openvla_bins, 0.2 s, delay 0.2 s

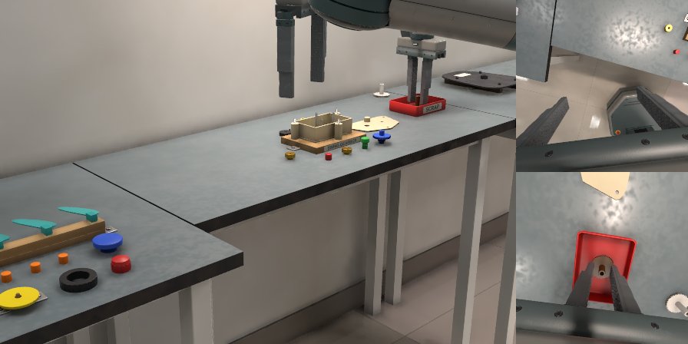R 439 -202 1947, 1 94 33, -65 -24 72, 30. L 78 -156 1235, 1 94 33, 44 -30 85, 128. Camera 491, -1 -94 -33

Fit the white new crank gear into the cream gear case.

128 115 124 128 128 128 60 128 128 128 128 128 128 255
